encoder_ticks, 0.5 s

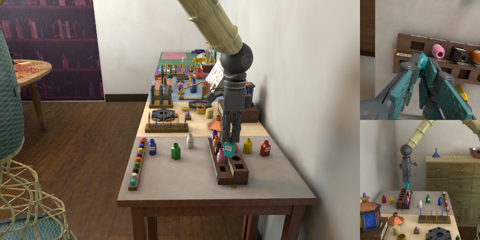R joints 135 12 5 94 -18 -41 34, 804 -282 140, 1 0 -100, 42 91 0, 10. Torso joints 460. Camera 431 -911 494, 29 87 -39, 95 -32 0
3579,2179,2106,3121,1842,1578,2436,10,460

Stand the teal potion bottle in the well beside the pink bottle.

3575,2093,2013,3151,2032,1626,2801,0,462
